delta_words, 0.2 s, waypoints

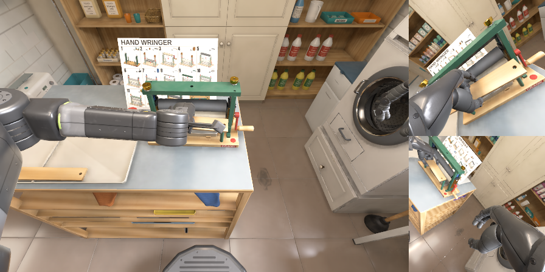R 396 277 264, 0 100 0, -34 0 94, 33, tips 15 23 125, 24 70 126, 6 71 126, -10 40 66, -21 39 60. L -50 454 414, 0 97 26, -4 26 -97, 15, tips 15 -35 124, 22 -94 126, 6 -36 72, -9 -33 67, -20 -34 60. Base. Head 0 50. Camera 1438, 0 77 64, 100 0 0

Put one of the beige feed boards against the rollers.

R right 0 open 1t500500500r500500500l500500500 L down 2 away 6 ccw 1 tipright 1 close 15t501494499i500504500m500500500r500500500l500500500 B500500500
